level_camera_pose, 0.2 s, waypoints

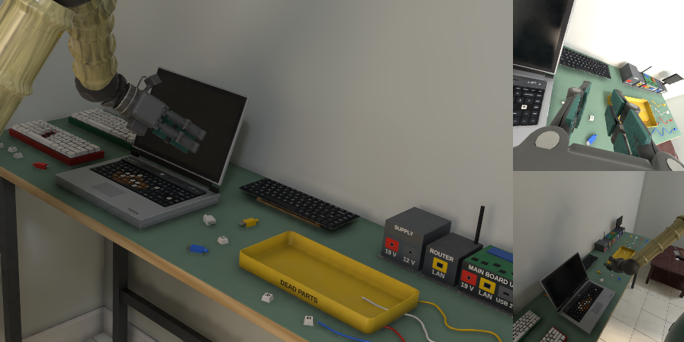R -104 570 1615, 81 55 20, 43 -34 -83, 36. Camera 779, 3 37 93, 100 -7 0
R474643654581555520543466417036

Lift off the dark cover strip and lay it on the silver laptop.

R474644658574563526556465425036
